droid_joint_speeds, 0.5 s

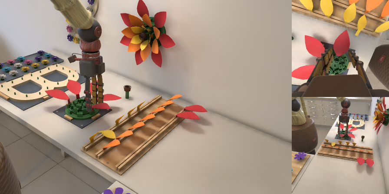R joints -10 11 35 95 -8 43 76, 540 61 63, -5 -10 -99, -86 -49 10, 58. Torso joints 220. Base. Camera 53 -737 647, 59 62 -51, 74 -66 6

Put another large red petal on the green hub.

[-0.02, -0.03, -0.03, 0.00, 0.01, 0.05, 0.00, 0.57, 0.000, 0.000, 0.000, 0.000]
